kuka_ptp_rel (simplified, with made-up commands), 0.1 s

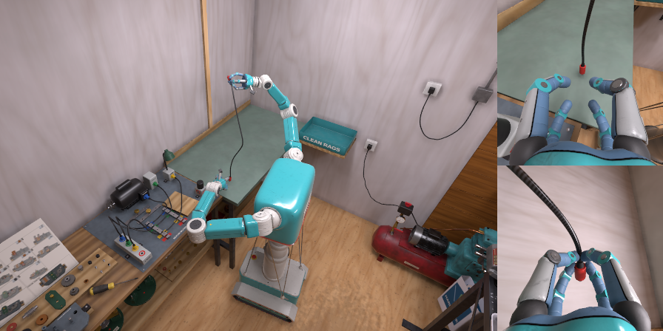R joints 119 86 -55 86 115 -41 34, 469 -267 1537, 75 65 13, 22 -43 88, 14, tips 0 -10 122, 9 0 122, 0 18 124, -17 0 124. L joints 76 47 -70 115 -98 30 -44, 420 -43 971, 12 -85 -51, -66 -45 60, 41, tips 0 27 124, 28 0 123, 0 -27 123, -28 0 124. Torso joints 384. Base. Camera -177 1114 2226, 27 -71 -65, -92 -38 4

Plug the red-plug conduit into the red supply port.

R: PTP_REL {A1 0.10, A2 -0.03, A3 -0.04, A4 0.06, A5 -0.11, A6 -0.01, A7 0.14}
R: GRIP(0.0)
L: PTP_REL {A1 -2.65, A2 -3.31, A3 0.76, A4 -0.96, A5 -7.85, A6 -0.26, A7 3.94}
L: GRIP(41.1)
